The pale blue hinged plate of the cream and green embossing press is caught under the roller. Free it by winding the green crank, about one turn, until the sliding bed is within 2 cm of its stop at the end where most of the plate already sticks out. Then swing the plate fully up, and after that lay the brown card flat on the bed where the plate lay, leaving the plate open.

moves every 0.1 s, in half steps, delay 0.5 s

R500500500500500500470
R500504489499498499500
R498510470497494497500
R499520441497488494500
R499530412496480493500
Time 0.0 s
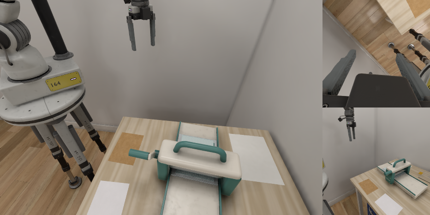C541 R482560413500600500420500440080e408457397

R499536393493476490500
R499538387493476490500
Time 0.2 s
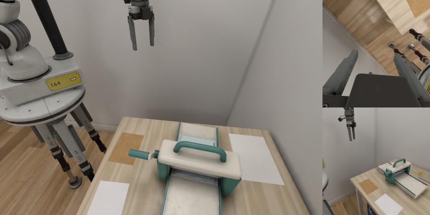C541 R482560413500600500420500440064e408457397

R499538387493476487500
R499540387494476489500
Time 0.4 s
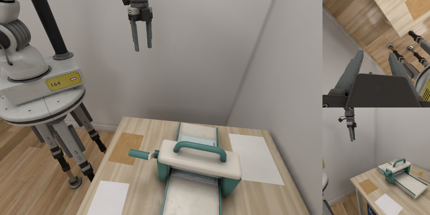C541 R482561409501600499421500438050e407457396

R497540385491474489500
R499540387491476489500
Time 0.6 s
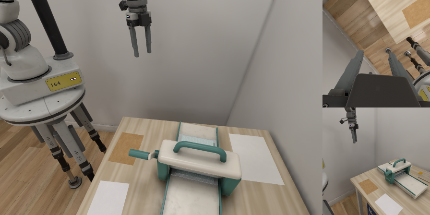C541 R482564400504600498426501433050e407457394

R499538387491474489500
R499538387493476490500
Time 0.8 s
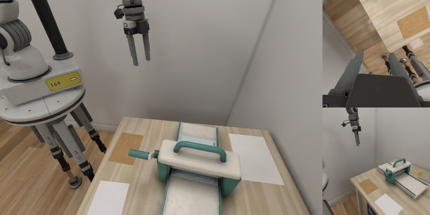C541 R482568389508600496431502427050e406456391

R497538385493476490500
R499538387493476490500
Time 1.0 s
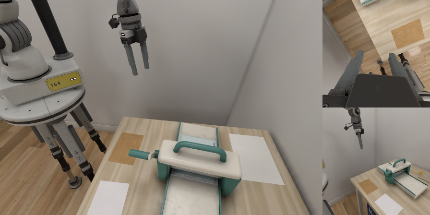C541 R481572379512599495438503422050e406456388

R499534384493476490500
R499532384493478490500
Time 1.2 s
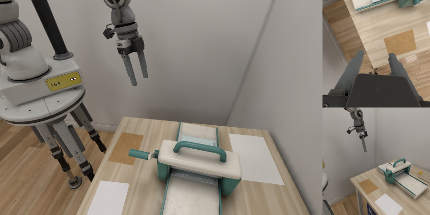C541 R481576368516598493445503417050e407457384

R497532385493480490500
R499530387493480490500
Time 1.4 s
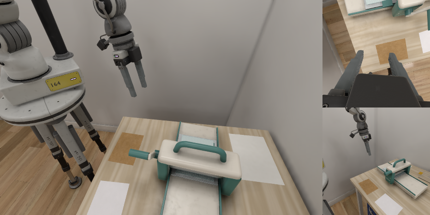C541 R481579357520598492452503412050e408458379

R499526401494482492500
R501518425496486493500
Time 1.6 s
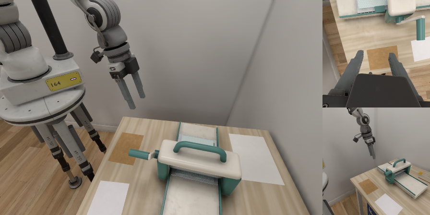C541 R481583346524597492459503409050e409460373

R501510456
R500504480
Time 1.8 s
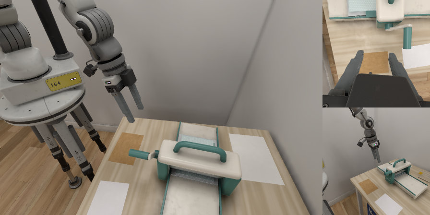C541 R481586335527596492466502406050e410462366

hold
R500500500
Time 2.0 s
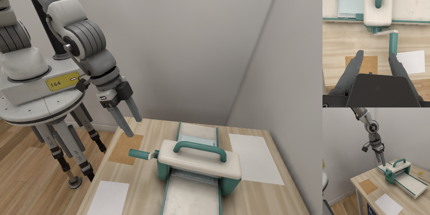C541 R481589324531595492472501404050e409465357

hold
R501504499
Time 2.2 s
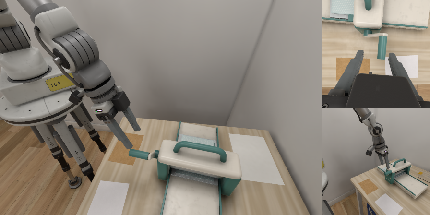C541 R481590318533594492476500403050e408467350

R506520497
R510540493
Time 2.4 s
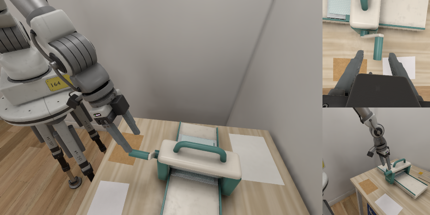C541 R481591316533594492477500403050e408468348

R515560490
R517566488
R517558491
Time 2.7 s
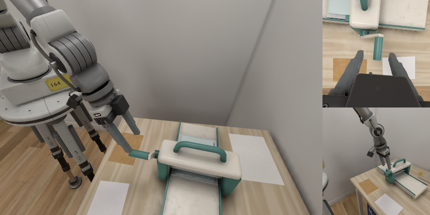C541 R481591316533594492476500403050e408468348

R513540496
R507520499
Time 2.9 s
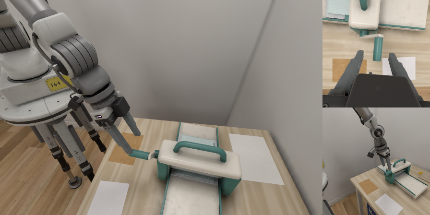C541 R481593316533594492476500403050e408469348

hold
hold
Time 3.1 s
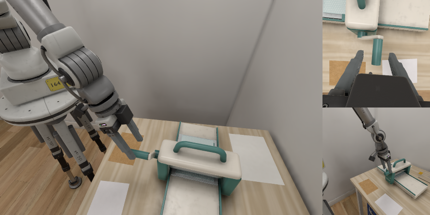C541 R483599315533594492476500403050e411472345

R500500500500500500470
hold
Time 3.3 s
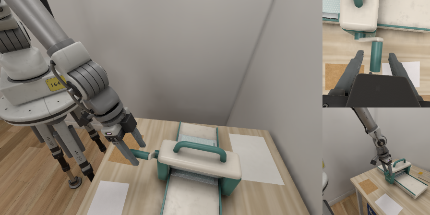C541 R484604314533594492476500403050e415477343

hold
hold
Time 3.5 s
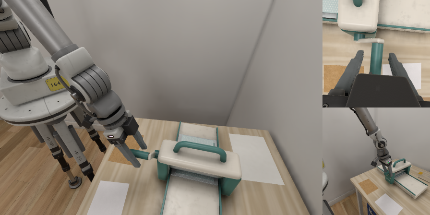C541 R485606314533594492476500403050e416478342

hold
hold
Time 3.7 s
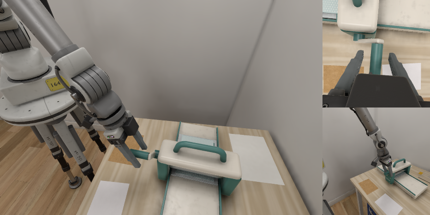C541 R485606314533594492476500403050e416478342

hold
hold
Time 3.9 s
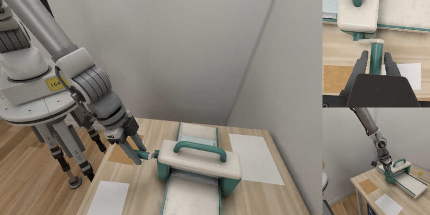C541 R485606314533594492476500403024e416479342

R503494511
R506486525
R512478548500500500497
R516480566
R518492579
R518506582
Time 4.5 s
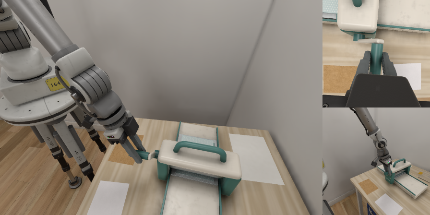C541 R485606314533594492476500403022e417479342

R518520576
R518532573
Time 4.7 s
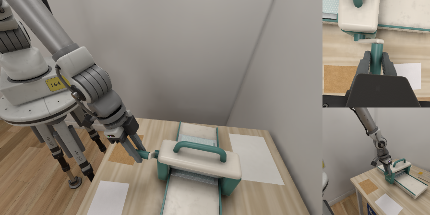C541 R485605315533594491476500403022e417478343

R515550565
R513564558503500500508
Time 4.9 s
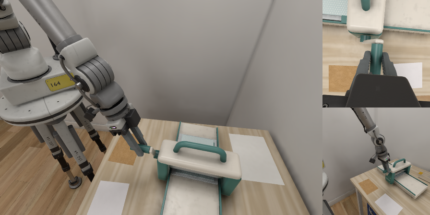C541 R486602319533594490476498403022e418475348

R510574547
R507580535
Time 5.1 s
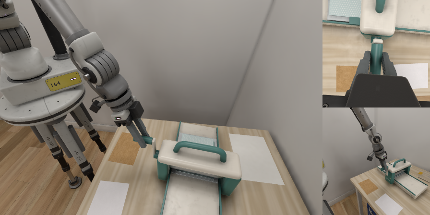C541 R488602326533594490476498403022e420474352

R502584518503500500507
R499584504
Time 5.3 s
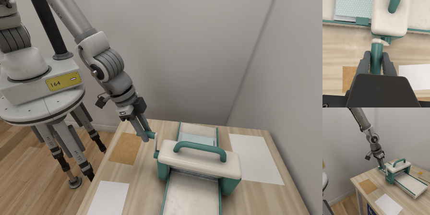C541 R489604332533594490476499403022e423474356

R496582487
R491576472
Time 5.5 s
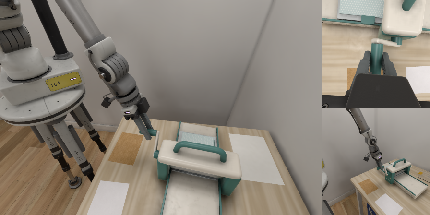C541 R491609337533594491476499403022e427477358

R488566458
R485552446
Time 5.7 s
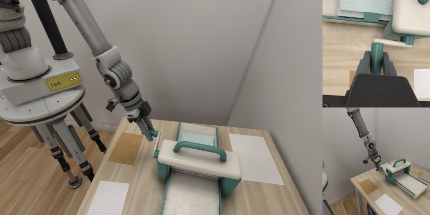C541 R491616340533594491476499403022e432481359

R482536435
R481518428
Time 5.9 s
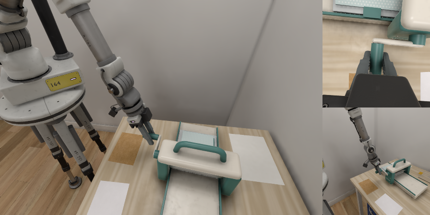C541 R492623341534594491476500403022e435486357

R481504425
R482494427
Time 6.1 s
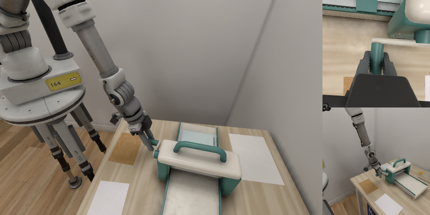C541 R491631339534594492476500403022e437492353

R482484429
R484476434
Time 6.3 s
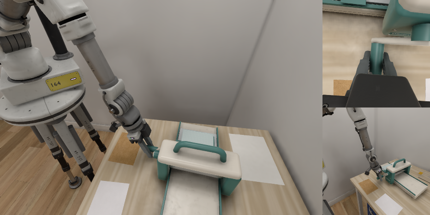C541 R490636335533594492476500403022e438497348

R485460441
R488444449
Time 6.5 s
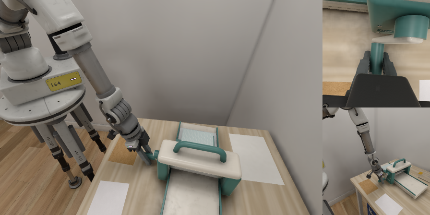C541 R488639329533594492476500403022e436500343

R491430461
R494424472
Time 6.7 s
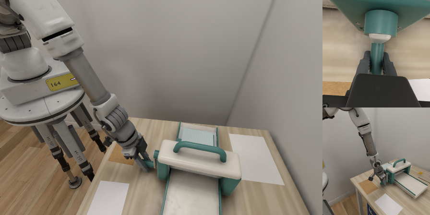C541 R487639322533594492476500403022e433501338

R497420486
R501420501
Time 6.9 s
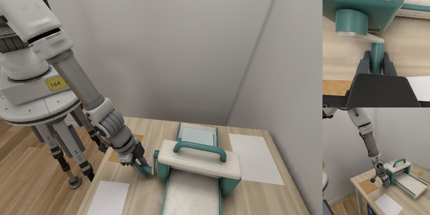C541 R485637316533594492476500403022e429500334

R504422516
R507426527
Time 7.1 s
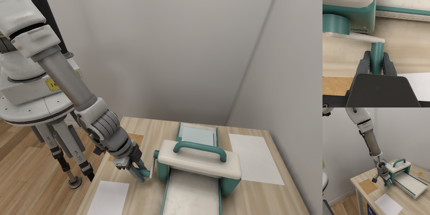C541 R484633311533594492476500403022e425498332

R509442531
R509458528
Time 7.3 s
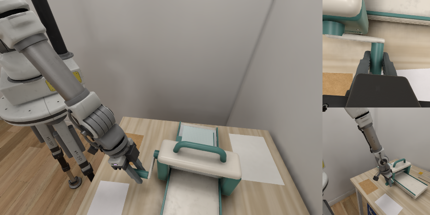C541 R483626308533594492476500403022e421493332

R506478517
hold
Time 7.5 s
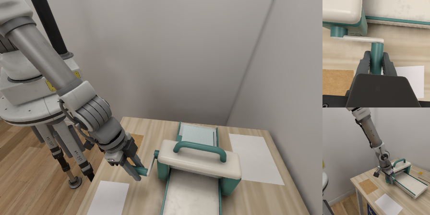C541 R483618308533594492476500403022e418488333

R501496501
hold
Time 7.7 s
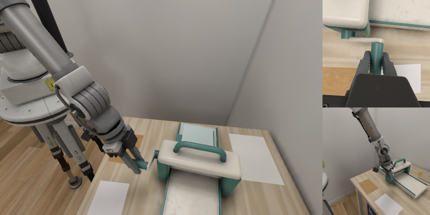C541 R484611310533594492476500403022e416483337

hold
R500500500500500500500
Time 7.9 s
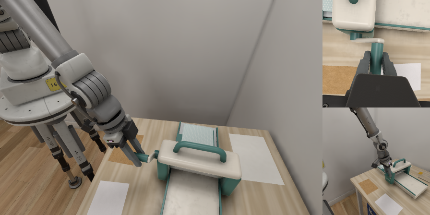C541 R484607313533594492476500403022e416480340

hold
hold
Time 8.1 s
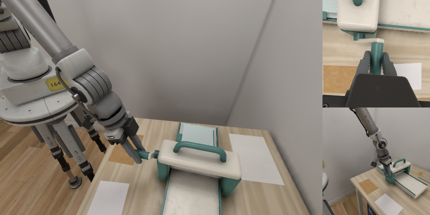C541 R485606314533594492476500403022e416479341

hold
hold
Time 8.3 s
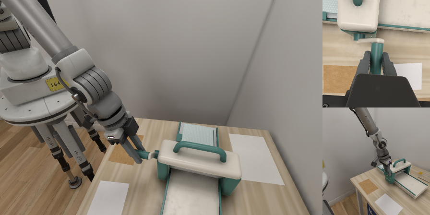C541 R485606314533594492476500403022e416479341

hold
hold
hold
R500500500500500500512
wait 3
R499496501500500500512
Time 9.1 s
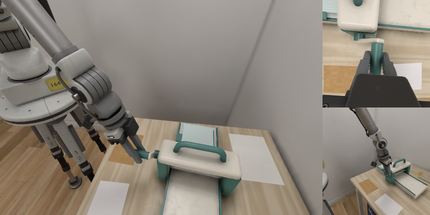C541 R485606314533594492476500403022e416479341

R493478501
R487460510499500499514
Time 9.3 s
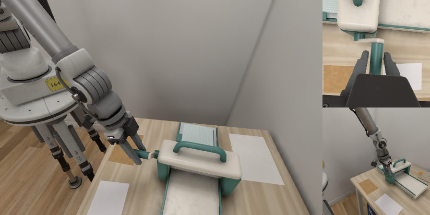C541 R485606314533594492476500403034e416479341

R483448540499500496500
R484448574500500494500
